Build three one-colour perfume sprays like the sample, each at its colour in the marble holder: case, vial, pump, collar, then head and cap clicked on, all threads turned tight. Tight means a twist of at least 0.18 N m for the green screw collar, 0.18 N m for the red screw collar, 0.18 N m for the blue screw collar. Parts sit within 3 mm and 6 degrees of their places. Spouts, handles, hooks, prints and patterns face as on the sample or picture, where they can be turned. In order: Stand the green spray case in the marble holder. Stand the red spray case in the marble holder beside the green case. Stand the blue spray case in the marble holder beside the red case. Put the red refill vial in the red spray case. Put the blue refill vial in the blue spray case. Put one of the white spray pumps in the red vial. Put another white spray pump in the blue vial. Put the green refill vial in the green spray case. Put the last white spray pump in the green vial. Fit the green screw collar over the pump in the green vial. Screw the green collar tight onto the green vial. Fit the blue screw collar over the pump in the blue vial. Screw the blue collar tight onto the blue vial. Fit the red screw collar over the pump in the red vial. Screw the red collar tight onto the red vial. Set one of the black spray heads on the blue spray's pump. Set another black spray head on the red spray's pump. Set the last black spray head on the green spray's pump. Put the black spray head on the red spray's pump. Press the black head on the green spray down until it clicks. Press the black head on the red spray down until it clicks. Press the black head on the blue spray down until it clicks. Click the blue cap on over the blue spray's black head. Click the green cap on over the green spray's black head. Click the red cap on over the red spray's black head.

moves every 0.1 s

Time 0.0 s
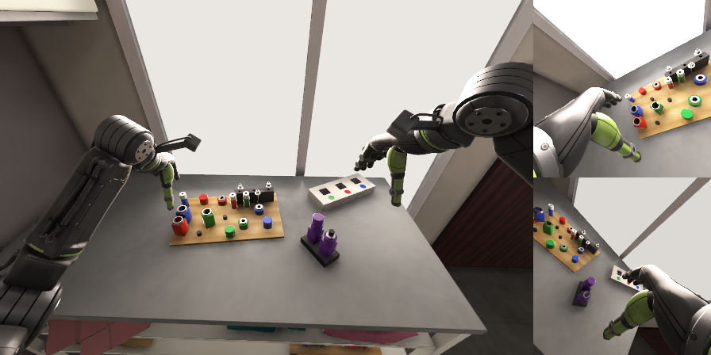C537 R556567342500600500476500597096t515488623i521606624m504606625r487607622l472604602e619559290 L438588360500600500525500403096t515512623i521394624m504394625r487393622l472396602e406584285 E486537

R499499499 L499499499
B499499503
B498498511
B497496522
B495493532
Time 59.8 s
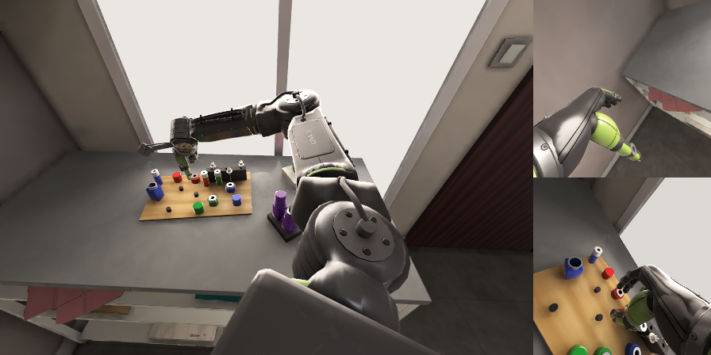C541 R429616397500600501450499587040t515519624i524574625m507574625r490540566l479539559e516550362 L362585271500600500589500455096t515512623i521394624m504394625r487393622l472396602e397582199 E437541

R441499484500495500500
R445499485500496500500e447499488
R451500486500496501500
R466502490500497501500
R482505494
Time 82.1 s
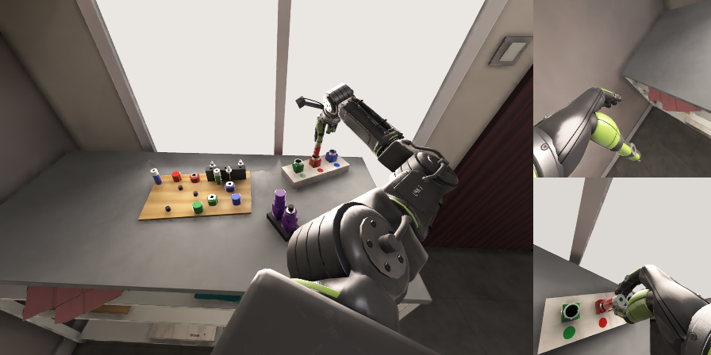C541 R547605427496600499519502598015t515530624i523559626m506562625r490541559l478540554e577571335 L362584271500600500589500455096t515512623i521394624m504394625r487393622l472396602e396581199 E437541

R499500499502500497500
R499501498501500497500
R499504498
R499505499
R500503499501500500500
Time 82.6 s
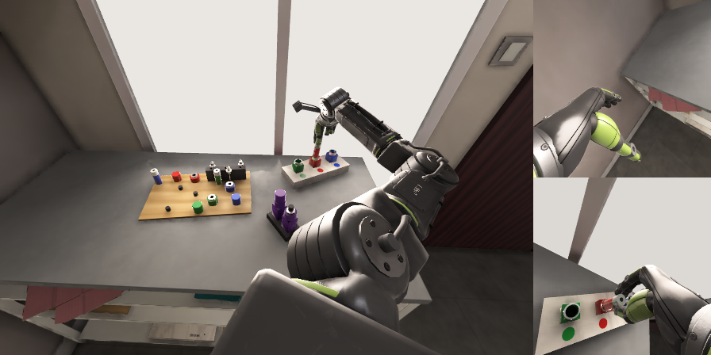C541 R546607427499600501519499598015t515530624i523559626m506562625r490541559l478540554e577571335 L362584271500600500589500455096t515512623i521394624m504394625r487393622l472396602e396581199 E437541

hold
R501501498t500506499i500497499m500498499
hold
hold
hold
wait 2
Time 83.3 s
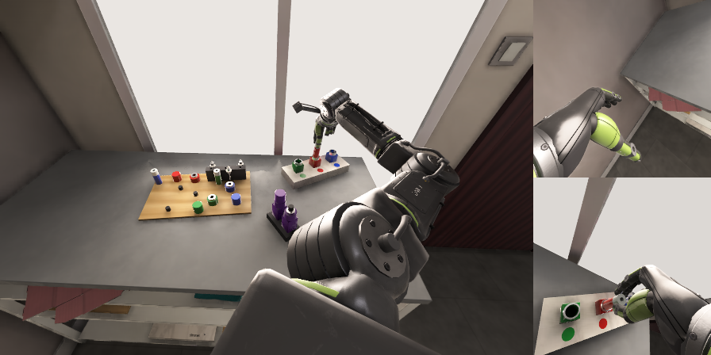C541 R546607427499600501519499598015t515530625i524559626m506562625r490541559l478540554e577571335 L362584271500600500589500455096t515512623i521394624m504394625r487393622l472396602e396581199 E437541

R500495499
R500491499e498501502
R500492499
hold
hold
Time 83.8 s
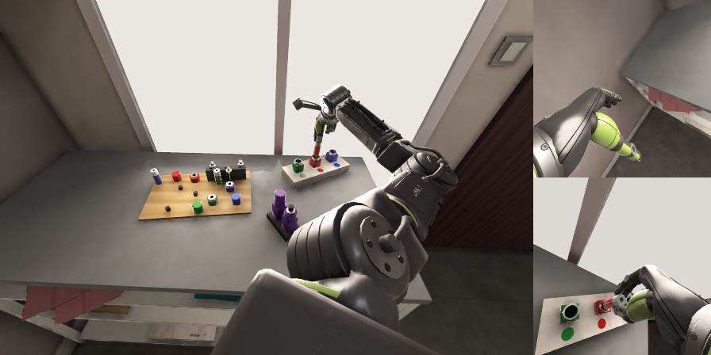C541 R546605427499600501519499598015t515530625i524559626m506562625r490541559l478540554e577572335 L362584271500600500589500455096t515512623i521394624m504394625r487393622l472396602e396581199 E437541

hold
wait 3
R500501499500500499500
R499503499500500498500
R499504499
R500505498
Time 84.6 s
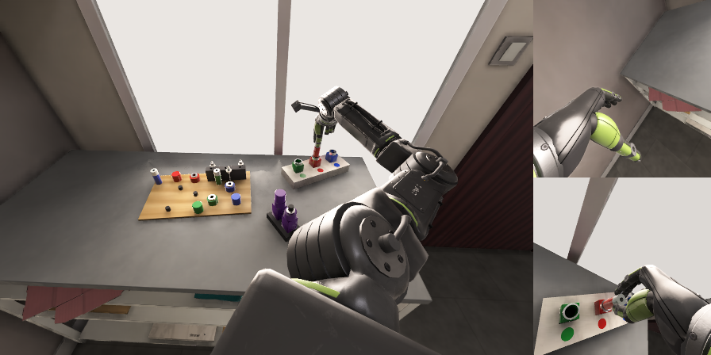C541 R546606427501600501518499598015t515530625i524559626m506562625r490541559l478540554e577571335 L362584271500600500589500455096t515512623i521394624m504394625r487393622l472396602e396581199 E437541

R501503498
hold
hold
hold
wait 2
R500506499
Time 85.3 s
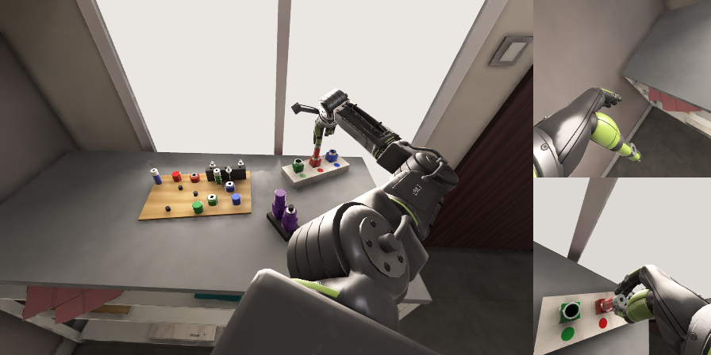C541 R546608427501600501518499598015t515530625i524559626m506562625r490541559l478540554e577571335 L362584271500600500589500455096t515512623i521394624m504394625r487393622l472396602e396581199 E437541

R500514499
R501520498
R500521498
R500517499e499506499
R500512499
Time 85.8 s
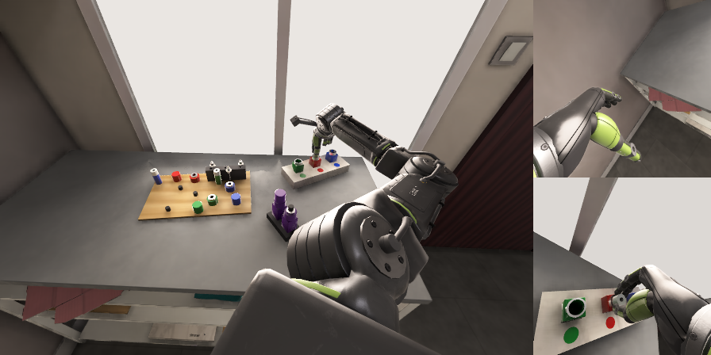C541 R546618427501600501519499598015t515530625i524559626m506562625r490541559l478540554e577573334 L362584271500600500589500455096t515512623i521394624m504394625r487393622l472396602e396581199 E437541

hold
R500500498
hold
hold
Rt501504499i500498499m500498500
R500500499499499500500t500501500i500499500m500499500
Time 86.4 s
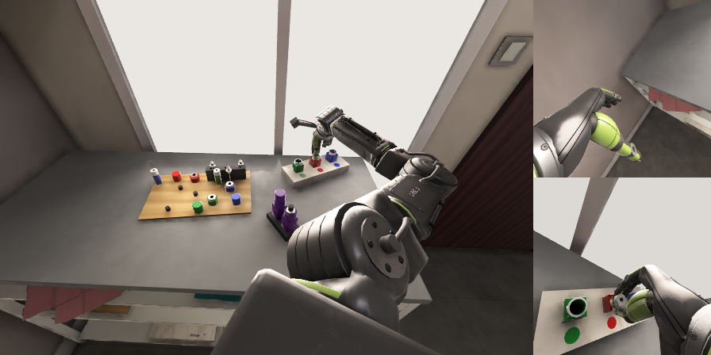C541 R546619427501600501519498598015t515530625i524559626m506562625r490541559l478540554e577574334 L362583271500600500589500455096t515512623i521394624m504394625r487393622l472396602e396581199 E437541

Rt500499500i500501500m500501500
R500498499500499500500t500497500i500503500m500504500
R496491498500498500500t500495500i500505500m500506500
R488484497500498500500t500492499i500512499m500510500r500500502l500500502
R471487495500496500500t500495500i500510500m500506501r500499505l500500503
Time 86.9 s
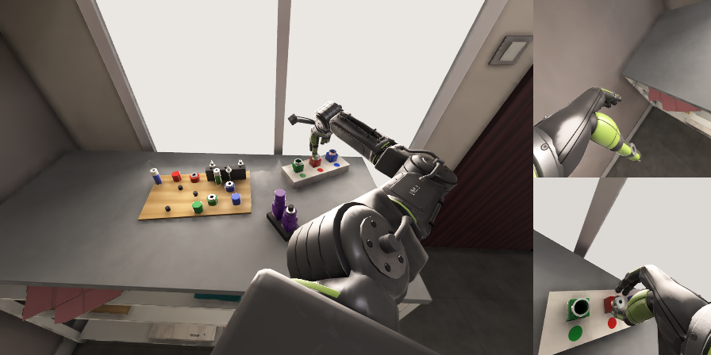C541 R544616427502600501516499599026t514525625i524565626m506568625r490541559l478540554e577573334 L362583271500600500589500455096t515512623i521394624m504394625r487393622l472396602e396581199 E437541

R453494493500493500500i500506500l500500503
R443498491500492500500t501500500r500499504l500500502e486494516
R440498490500491501500m500499500l500500502
R438498491500491501500r500500502
R439499491500491500500l501499502
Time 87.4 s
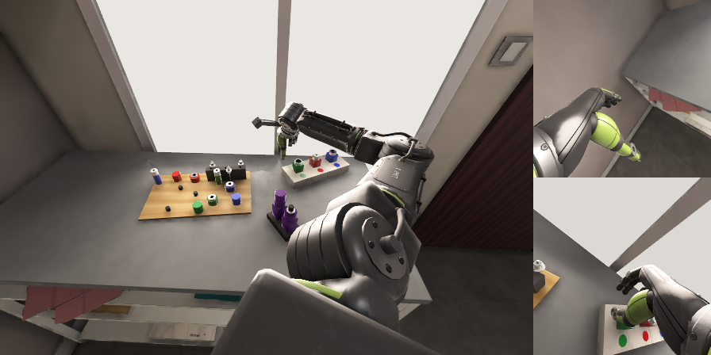C541 R510615422501600501499499600033t515523624i524571626m506571626r490540565l478540558e569567344 L362584271500600500589500455096t515512623i521394624m504394625r487393622l472396602e396581199 E437541

R440498490500491500500l501499502
R440498490499491501500l500499501
R440499490499491501500l500500501
R439499490500491501500
R439498491500491500500e456481518 Le500500500
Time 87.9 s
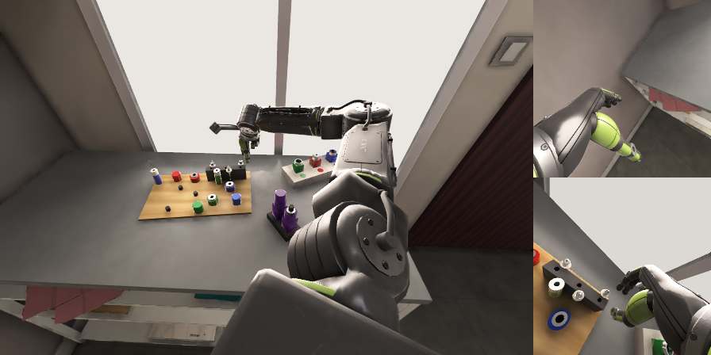C541 R476615418501600501482499598033t515523624i524571626m506571626r490540566l479539560e550553356 L362584271500600500589500455096t515512623i521394624m504394625r487393622l472396602e397581199 E437541

R439498491500491500500
R438500490500491501500
R438498491500491501500
R440498491500491500500
R439497491500491501500
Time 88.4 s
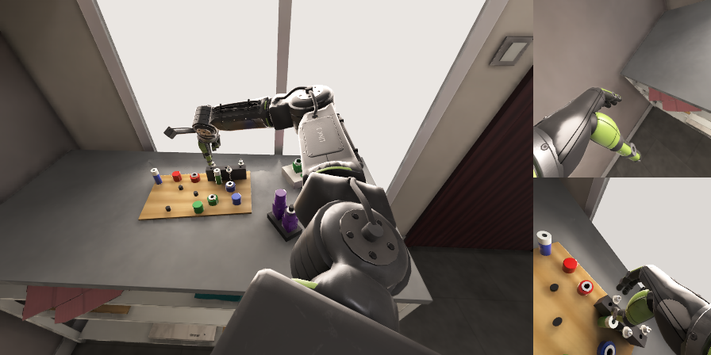C541 R442615413501600500465500594033t515523624i524571626m506571626r490540566l479539560e523548362 L362584271500600500589500455096t515512623i521394624m504394625r487393622l472396602e397581199 E437541

R440498491500491501500e446498498
R440498491501491500500e442499494
R440498491501491500500e443504489
R439497491501491501500e442508484
R444498492500492501500
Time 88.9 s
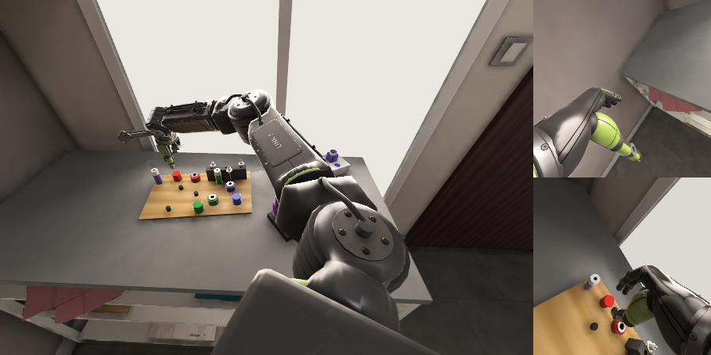C541 R408615408500600500449500586033t515523624i524571626m506571626r490540566l479539560e493549357 L363584271500600500589500455096t515512623i521394624m504394625r487393622l472396602e397581199 E437541

R450498493500493501500
R466503495501495500500
R481506497501497500500
R494503499
R500500498
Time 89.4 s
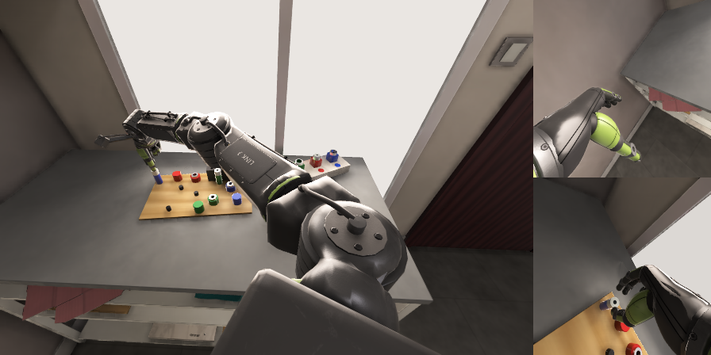C541 R395617407500600499444501583033t515523624i524571626m506571626r490540566l479539560e474556347 L363584271500600500589500455096t515512623i521394624m504394625r487393622l472396602e397581199 E437541

hold
hold
hold
hold
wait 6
R502504497
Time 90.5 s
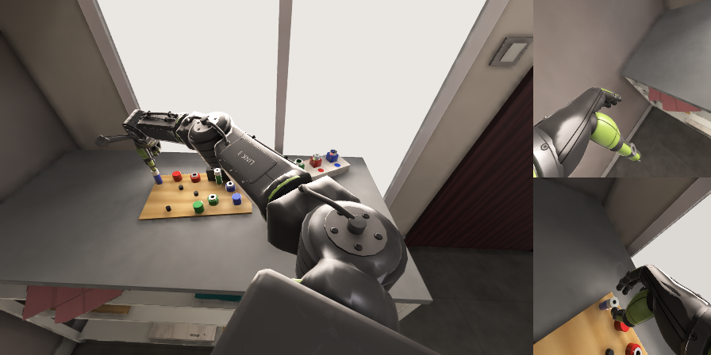C541 R395617407500600500444500583033t515523624i524571626m506571626r490540566l479539560e474556347 L363584271500600500589500455096t515512623i521394624m504394625r487393622l472396602e397581199 E437541

R503510496
R503512497
R502510498
R501505498
hold
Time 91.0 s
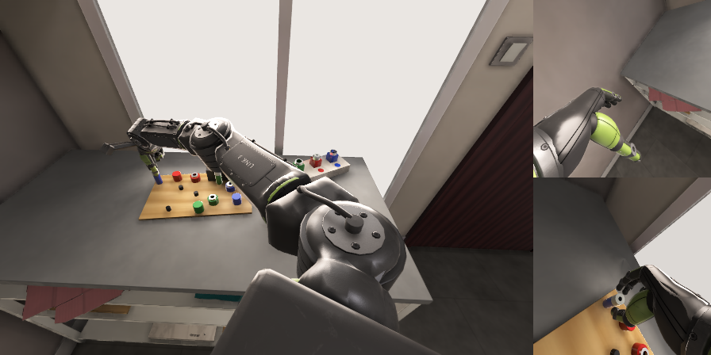C541 R395623406500600500444500583033t515523624i524571626m506571626r490540566l479539560e474559347 L363584271500600500589500455096t515512623i521394624m504394625r487393622l472396602e397581199 E437541

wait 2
Rt500505500i500494500m500494500
hold
Rt500505500i500494500m500494500
Rt500504500i500494500m500494500
Rt500504500i500494500m500494500
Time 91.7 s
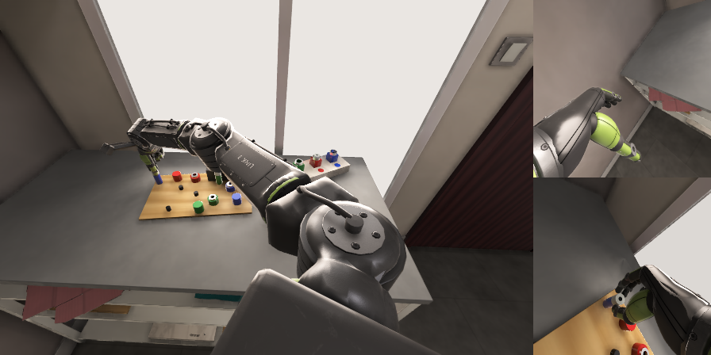C541 R395623406500600500444500583020t515528624i524564626m506564626r490540566l479539560e474559347 L363584271500600500589500455096t515512623i521394624m504394625r487393622l472396602e397581199 E437541

Rt500504500i500494500m500494500
Rt500499500i500493500m500499499
Rt500503499i499498499m500497498
Rt500508498i499497498m500496498r500500498l500500498
Rt500508498i499499499m500497499r500500497
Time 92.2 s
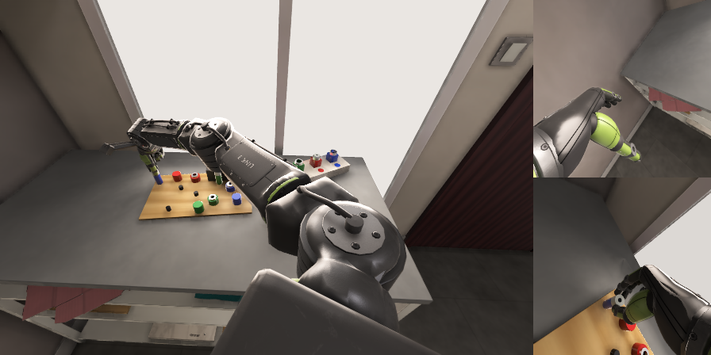C541 R395623406500600500444500583016t515528625i524559626m506560625r490540566l479539560e474559347 L363584271500600500589500455096t515512623i521394624m504394625r487393622l472396602e397581199 E437541

Rt500506499m500498500l501500497
Rr500500497
Rl500500498
Rm500497499r499501498l500501498
hold
R501493498
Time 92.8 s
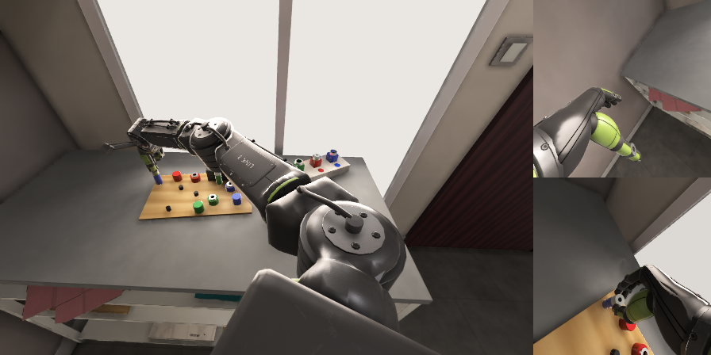C541 R395623406500600500444500583016t515529625i524560626m506560626r490541561l479540555e474559347 L363584271500600500589500455096t515512623i521394624m504394625r487393622l472396602e397581199 E437541

R502484498t501505499i499497499r500501499l500500499
R506471499
R513459500500502500500t501506499
R527459502500504500500e530471517
R544470505500506500500e546473520
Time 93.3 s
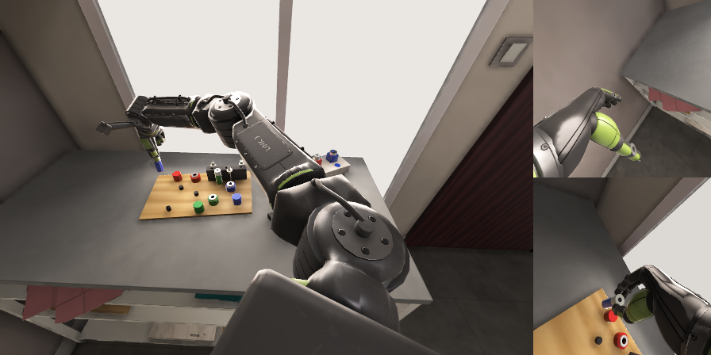C541 R401607407500600500446500584015t516529625i524560626m506560626r490541560l478540555e484548353 L363584271500600500589500455096t515512623i521394624m504394625r487393622l472396602e397581199 E437541

R555482507500508500500t500507498r500500499e552481519
R559491508499509500500l501500499e553490515
R561494508499509500500e552496512
R560495508500509499500t500506499e551499507
R559495508500509499500e547503504
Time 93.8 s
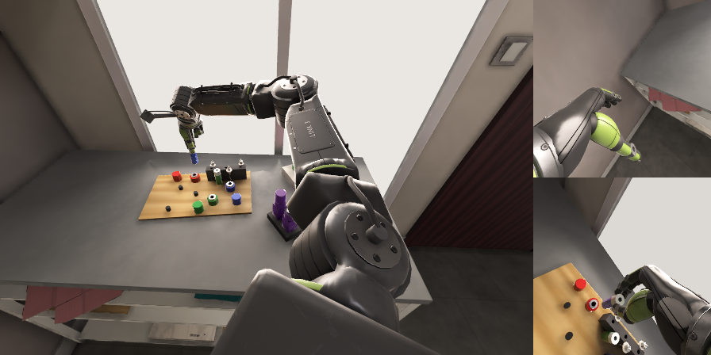C541 R436602413500600500462500593015t515529625i524560626m506560626r490541559l479540554e514543361 L362584271500600500589500455096t515512623i521394624m504394625r487393622l472396602e397581199 E437541

R558495508499509500500e548505500
R559495508499508500500
R560495509500509499500
R559494509500509499500
R558495508500509499500
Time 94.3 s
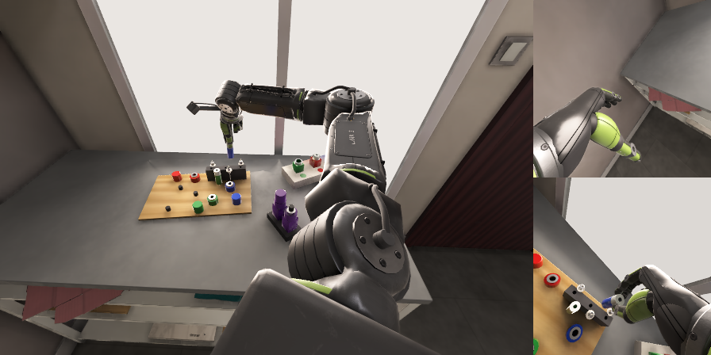C541 R468600419500600500479500598015t515529625i524560626m506560626r490541559l479540554e540548359 L362583271500600500589500455096t515512623i521394624m504394625r487393622l472396602e396581199 E437541

R558495508500509500500
R559495509500509500500
R559494509500508499500
R559494509500508499500
R559494509500509499500e524519484
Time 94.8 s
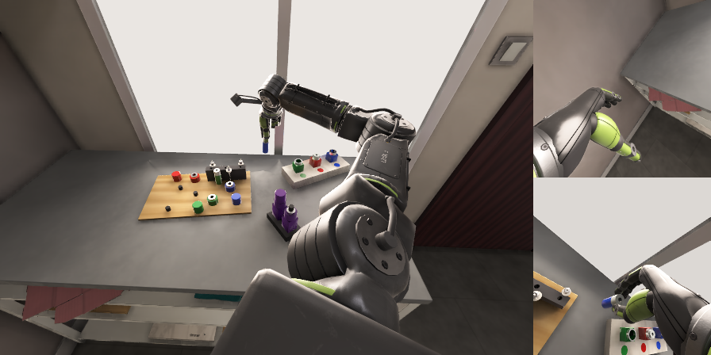C541 R501598424500600499495501600015t515529625i524560626m506560626r490541559l479540554e560558351 L362583271500600500589500455096t515512623i521394624m504394625r487393622l472396602e396581199 E437541

R560494509500509499500
R559495509500509500500
R559495509500509500500
R559495509500509499500
R560494509500509499500e509511490
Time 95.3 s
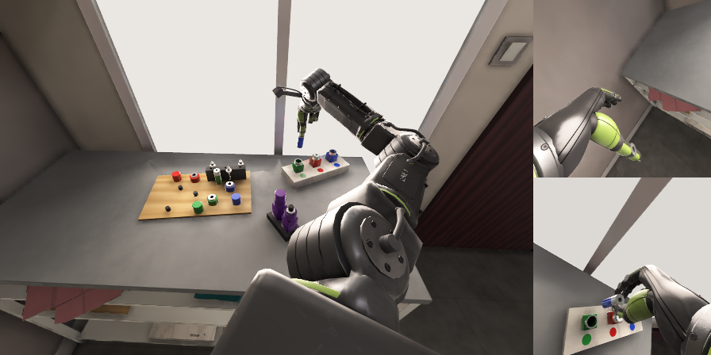C541 R534596430501600498512501599015t515529625i524560626m506560626r490541559l479540554e570565343 L362584271500600500589500455096t515512623i521394624m504394625r487393622l472396602e396581199 E437541

R560494509500509499500
R559495509500509499500
R555500509500509499500
R546508507501507500500
R533515504501505500500
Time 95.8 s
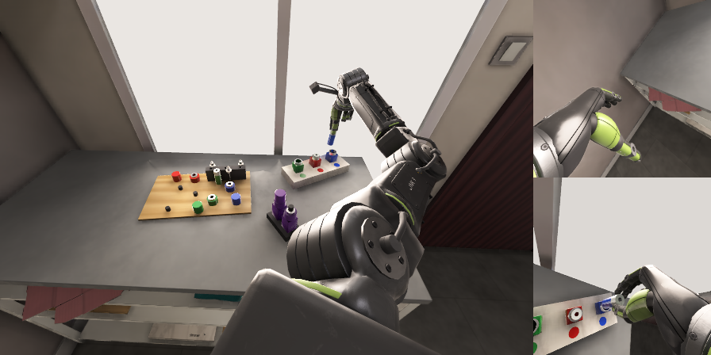C541 R561597434500600498526502596015t515529625i524560626m506560626r490541559l479540554e573568340 L362584271500600500589500455096t515512623i521394624m504394625r487393622l472396602e396581199 E437541

R516517501
R504512500
R500505499
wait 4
R500498499
R499498499
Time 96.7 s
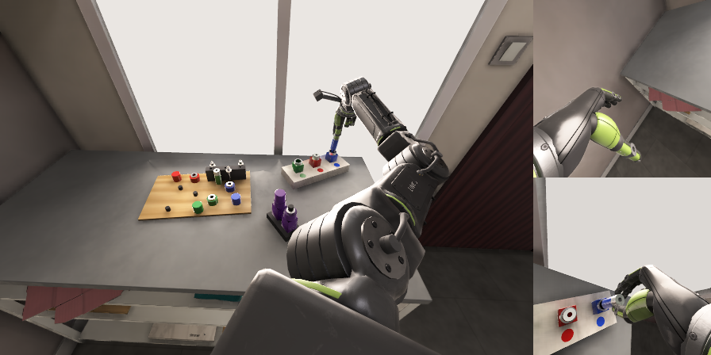C541 R565603435500600498528502596015t515529625i524560626m506560626r490541559l479540554e574569338 L362584271500600500589500455096t515512623i521394624m504394625r487393622l472396602e396581199 E437541

hold
hold
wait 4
R500500499499500499500
R500502499499500498500
R500504499499500498500
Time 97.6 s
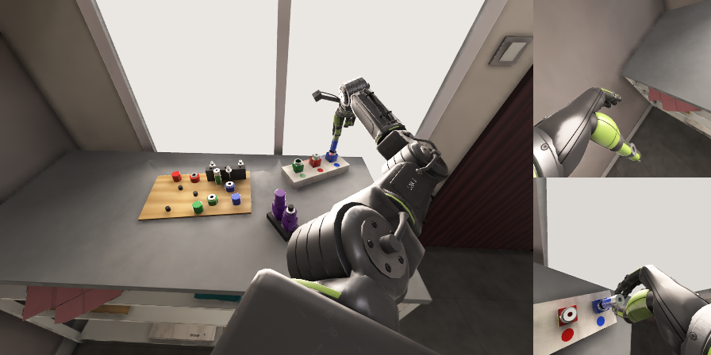C541 R565604435502600497528502596015t515529625i524560626m506560626r490541559l479540554e573569339 L362584271500600500589500455096t515512623i521394624m504394625r487393622l472396602e396581199 E437541

R500505499
R499506499e498504501
R500506498
hold
hold
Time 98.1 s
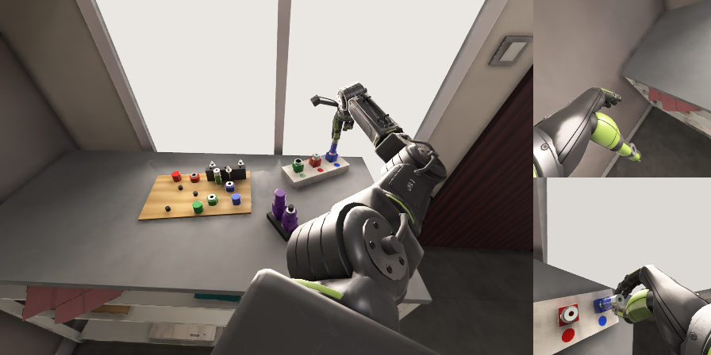C541 R565607435503600497528502596015t515529625i524560626m506560626r490541559l479540554e573570339 L362584271500600500589500455096t515512623i521394624m504394625r487393622l472396602e396581199 E437541

hold
hold
R500499499
hold
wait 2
R500505499
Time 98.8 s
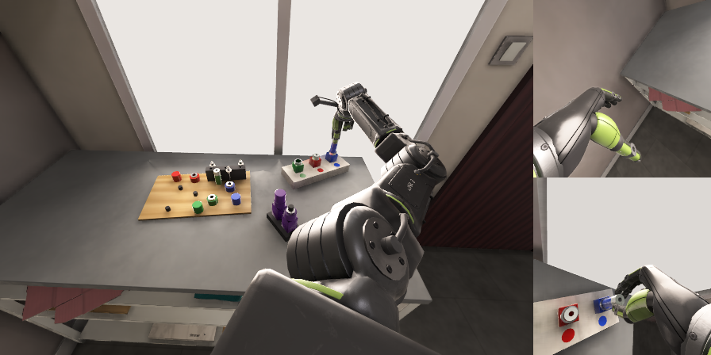C541 R565607435503600497529502596015t515529625i524560626m506560626r490541559l479540554e573570339 L362584271500600500589500455096t515512623i521394624m504394625r487393622l472396602e396581199 E437541

R500514499
R500520498
R500521498
R500518498
R500512499
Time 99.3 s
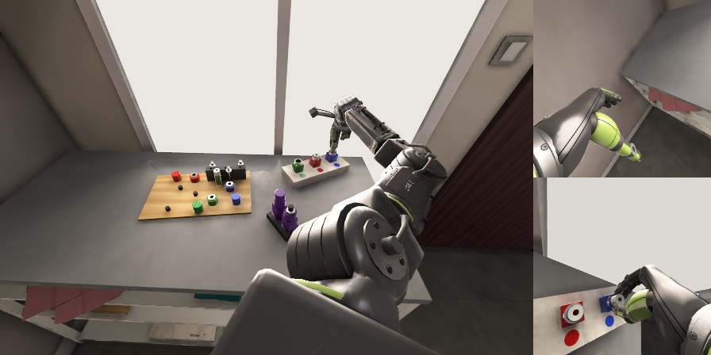C541 R565618435503600497529502596015t515529625i524560626m506560626r490541559l479540554e573571338 L362584271500600500589500455096t515512623i521394624m504394625r487393622l472396602e396581199 E437541

R500504499
hold
hold
hold
R500500499t500504499i500499499m500499499
